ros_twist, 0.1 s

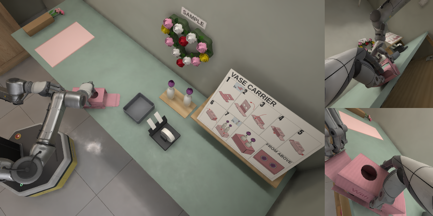R 650 14 845, 2 5 -100, 35 94 6, 89, tips 10 -2 134, 26 103 136, 8 102 135, -11 46 60. L 501 61 856, 65 -24 -72, -67 25 -70, 7, tips 17 -39 134, 25 -62 135, 6 -61 135, -12 -63 131. Base. Camera 858 -641 1930, 13 38 -91, 95 -32 0

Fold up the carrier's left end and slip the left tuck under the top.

right_twist: {linear: {x: 0.000, y: 0.000, z: 0.000}, angular: {x: 0.00, y: 0.00, z: 0.00}}
right_gripper: {position: 0.074}
right_thumb: {thumb_x: 0.000, thumb_y: 0.000, thumb_z: 0.000}
right_index: {index_x: 0.000, index_y: 0.000, index_z: 0.000}
right_middle: {middle_x: 0.000, middle_y: 0.000, middle_z: 0.000}
right_ring: {ring_x: 0.000, ring_y: 0.000, ring_z: 0.000}
left_twist: {linear: {x: 0.033, y: -0.011, z: 0.005}, angular: {x: 0.00, y: 0.00, z: 0.00}}
left_gripper: {position: 0.008}
left_thumb: {thumb_x: 0.000, thumb_y: 0.000, thumb_z: 0.000}
left_index: {index_x: 0.000, index_y: 0.000, index_z: 0.000}
left_middle: {middle_x: 0.000, middle_y: 0.000, middle_z: 0.000}
left_ring: {ring_x: 0.000, ring_y: 0.000, ring_z: 0.000}
cmd_vel: {linear: {x: 0.000, y: 0.000}, angular: {z: 0.00}}
